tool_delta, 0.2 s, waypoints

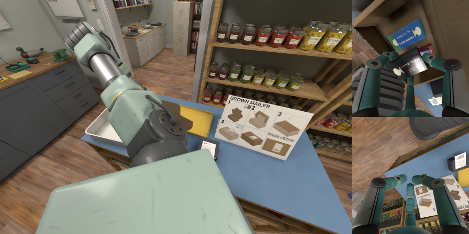R 422 273 1, 0 100 0, -26 0 96, 12, tips 0 -17 145, 11 6 144, -11 6 144. L -103 579 396, 1 100 -2, 31 2 95, 58, tips 0 37 146, 34 -18 150, -30 -18 149. Base. Head 75 47. Camera 698, 0 73 68, 100 0 0

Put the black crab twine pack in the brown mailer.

R500500500500500500511t500497502i506503503m494503503 L542509528498502502485t500498500i494503499m505502499 B500500500
